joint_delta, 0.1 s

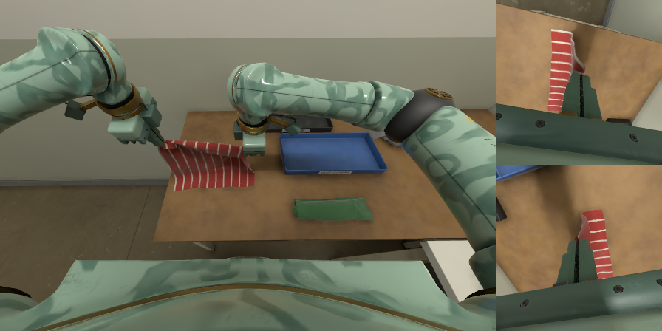R joints 85 15 -82 108 114 -123 42, 424 -14 170, 15 -2 -99, -99 0 -15, 2. L joints 83 56 -69 126 123 -122 19, 423 235 215, 15 1 -99, 99 0 15, 2. Torso joints 324. Base. Head 0 58. Camera 140 0 545, 53 0 -85, 0 -100 0

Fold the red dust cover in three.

R480498508468482505463498 L482485501462483505471499 B500500500 E500500
